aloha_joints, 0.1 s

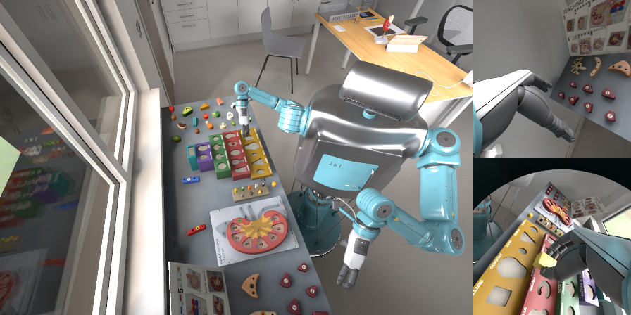R joints -46 -3 105 114 100 -114 -82, -67 -470 151, 1 0 -100, 95 31 1, 26, tips 15 26 125, 24 66 126, 7 68 125. L joints 76 7 -57 106 33 -115 67, 494 4 274, 0 0 -100, -100 0 0, 96, tips 15 12 123, 21 -106 124, 4 -106 125. Torso joints 299. Base. Camera 750 -221 1032, -57 -21 -79, -30 95 -4
[1.329, 0.126, -0.996, 1.856, 0.583, -2.011, 1.173, 1.00, 0.015, 0.012, 0.123, 0.021, -0.106, 0.124, 0.004, -0.106, 0.125, -0.808, -0.046, 1.836, 1.982, 1.752, -1.983, -1.424, 0.27, 0.015, 0.026, 0.125, 0.024, 0.066, 0.126, 0.007, 0.068, 0.125, 0.299, 0.000, 0.000, 0.000]

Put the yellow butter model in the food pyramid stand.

[1.330, 0.125, -0.996, 1.854, 0.582, -2.010, 1.173, 1.00, 0.015, 0.012, 0.123, 0.021, -0.106, 0.124, 0.004, -0.106, 0.125, -0.824, -0.058, 1.817, 1.806, 1.674, -2.008, -1.646, 0.12, 0.016, 0.037, 0.122, 0.023, 0.060, 0.125, 0.006, 0.064, 0.123, 0.299, 0.000, 0.000, 0.000]
